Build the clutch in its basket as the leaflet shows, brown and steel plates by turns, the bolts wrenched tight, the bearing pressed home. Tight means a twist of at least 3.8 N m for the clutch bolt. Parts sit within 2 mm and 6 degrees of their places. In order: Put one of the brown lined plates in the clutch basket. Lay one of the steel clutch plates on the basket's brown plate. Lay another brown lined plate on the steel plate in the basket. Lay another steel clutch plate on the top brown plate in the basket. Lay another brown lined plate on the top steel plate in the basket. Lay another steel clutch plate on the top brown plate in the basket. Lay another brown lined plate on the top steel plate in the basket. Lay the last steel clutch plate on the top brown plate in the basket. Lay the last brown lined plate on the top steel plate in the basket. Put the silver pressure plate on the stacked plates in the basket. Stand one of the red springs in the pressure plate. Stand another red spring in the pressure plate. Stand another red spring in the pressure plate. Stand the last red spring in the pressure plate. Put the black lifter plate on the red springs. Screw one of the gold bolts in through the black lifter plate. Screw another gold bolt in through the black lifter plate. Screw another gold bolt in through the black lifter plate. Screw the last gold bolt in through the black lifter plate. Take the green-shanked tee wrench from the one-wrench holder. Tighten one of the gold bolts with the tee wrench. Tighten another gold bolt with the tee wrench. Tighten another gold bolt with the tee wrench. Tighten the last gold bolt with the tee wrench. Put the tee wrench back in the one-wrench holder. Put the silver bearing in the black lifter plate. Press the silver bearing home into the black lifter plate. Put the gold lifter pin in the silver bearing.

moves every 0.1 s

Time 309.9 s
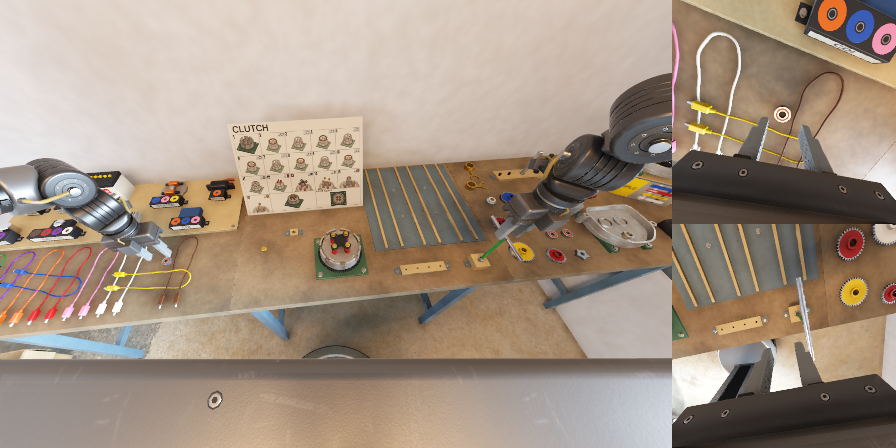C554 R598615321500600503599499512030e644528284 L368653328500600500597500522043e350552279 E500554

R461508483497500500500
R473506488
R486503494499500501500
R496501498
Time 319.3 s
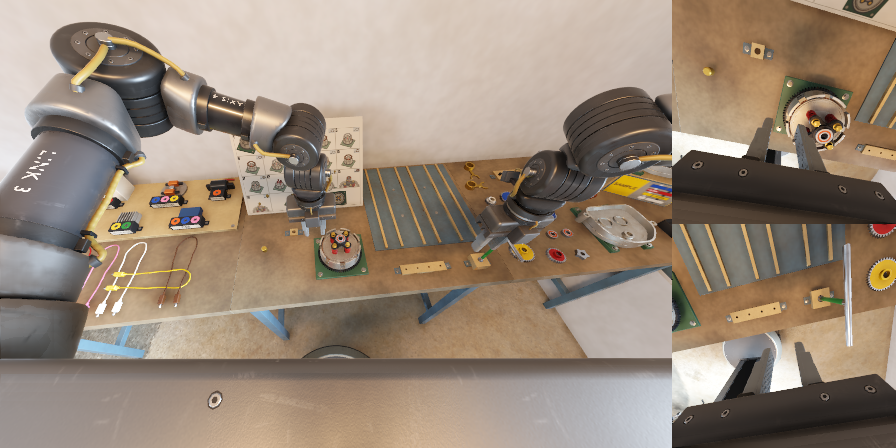C554 R586617316500600500599500512030e638526292 L483632335500600500599500511032e428536330 E500554

L447524504
L447524503
L448524504
L449524504e459513489
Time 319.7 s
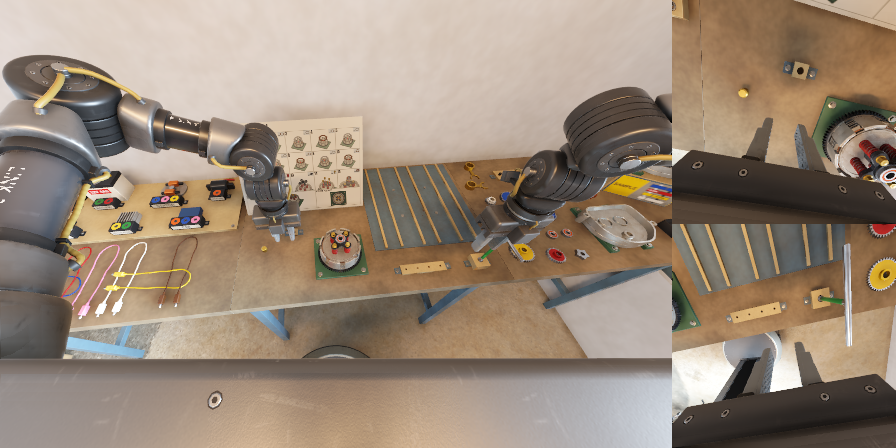C554 R586617316500600500599500512030e638526292 L460643337500600500599500511032e408544328 E500554

L451523504e460512487
L462518503e470509489
L476511502
L489505501
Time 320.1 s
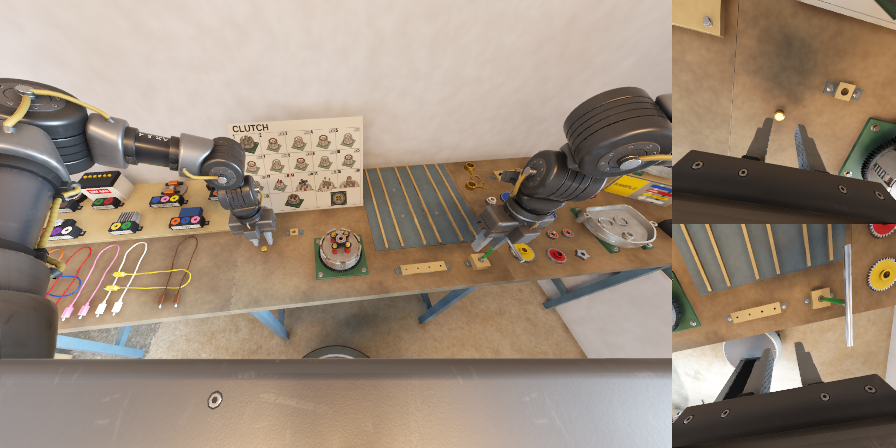C554 R586617316500600500599500512030e638526292 L444651339500600500599500511032e396548323 E500554

hold
hold
hold
L499505499
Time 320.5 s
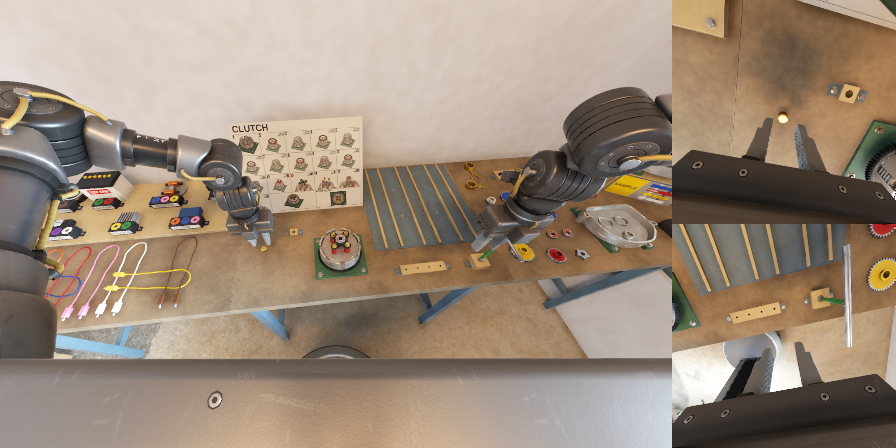C554 R586617316500600500599500512030e637526292 L443651339500600500599500511032e395548323 E500554

L499511499
L500516499
L500517500
L499516499
